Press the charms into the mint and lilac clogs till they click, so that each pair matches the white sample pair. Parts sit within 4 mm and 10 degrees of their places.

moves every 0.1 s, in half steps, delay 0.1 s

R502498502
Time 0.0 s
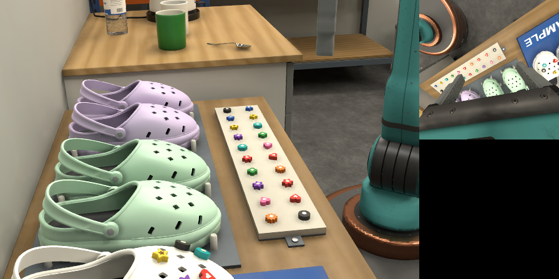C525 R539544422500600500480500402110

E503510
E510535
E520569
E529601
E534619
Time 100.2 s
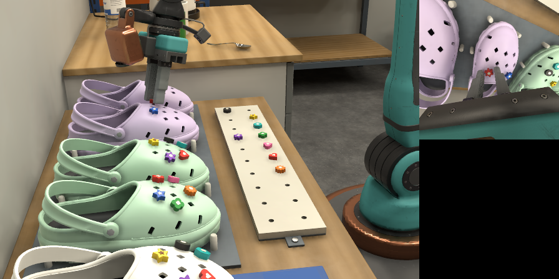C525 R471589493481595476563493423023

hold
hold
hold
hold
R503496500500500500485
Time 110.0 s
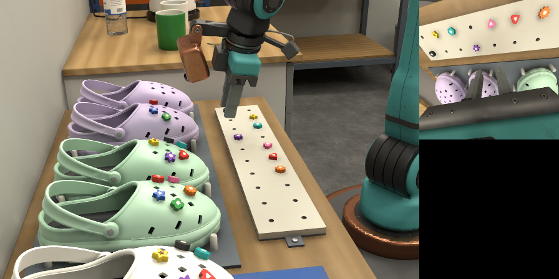C525 R510590478483598514518517403027

R578562502481488475500
R545552502488494484500
R518532501
hold
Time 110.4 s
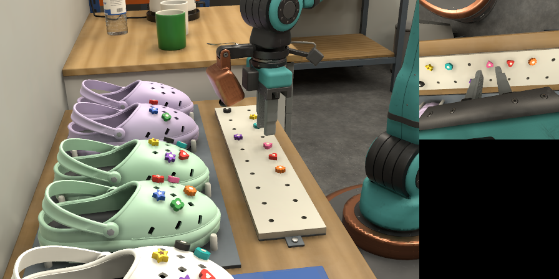C525 R525601479499600501528501404027

hold
hold
R502516501500498500500
R502532501
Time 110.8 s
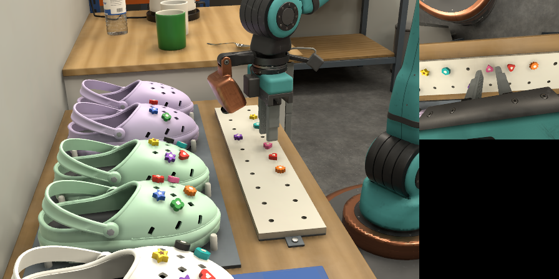C525 R526603479500600500528500404027

R502534501
R500520500500498500500
hold
R502500501
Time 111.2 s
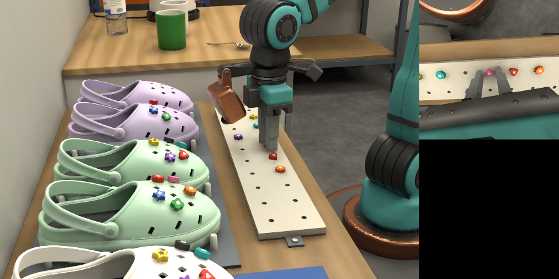C525 R526608479500600500529500404027

hold
R502498501500500500473
hold
hold
hold
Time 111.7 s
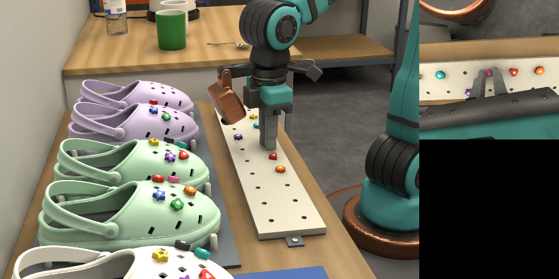C525 R526608478500600500530500405016

R502494501
R502476501499500502500
R497452503497502503500
R477422514491504508500
